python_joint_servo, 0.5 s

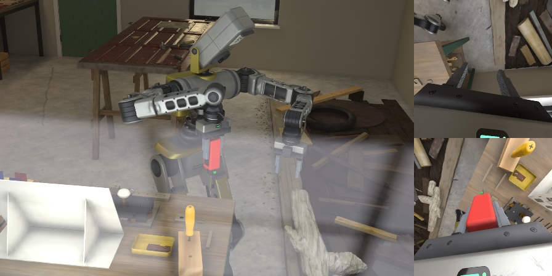R joints 106 54 -85 95 -79 107 45, 450 -277 305, 0 0 -100, -4 -100 0, 42. L joints 88 13 -85 72 87 -94 -6, 511 35 173, 0 0 -100, 90 43 0, 66. Torso joints 402. Base. Camera 1647 -1269 1027, -72 58 -39, 62 79 3
right.servo_j([1.843, 0.938, -1.487, 1.650, -1.376, 1.859, 0.792])
right.gripper.move(0.042)
left.servo_j([1.529, 0.229, -1.481, 1.253, 1.511, -1.633, -0.111])
left.gripper.move(0.066)
torso.move(0.402)
base.move(0.000, 0.000, 0.000)

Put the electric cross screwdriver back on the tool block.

right.servo_j([1.845, 0.940, -1.486, 1.651, -1.376, 1.860, 0.791])
right.gripper.move(0.032)
left.servo_j([1.529, 0.229, -1.482, 1.254, 1.511, -1.634, -0.109])
base.move(0.000, 0.000, 0.222)
